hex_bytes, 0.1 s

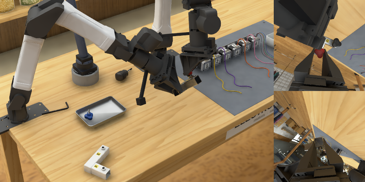R 144 889 1191, 81 58 9, -56 70 44, 25. L 177 831 1226, 10 96 -27, 51 18 84, 28. Camera 986, 1 60 80, 100 -2 0

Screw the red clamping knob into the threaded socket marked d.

800800800800800800CE280180380174B7FE92AAAA
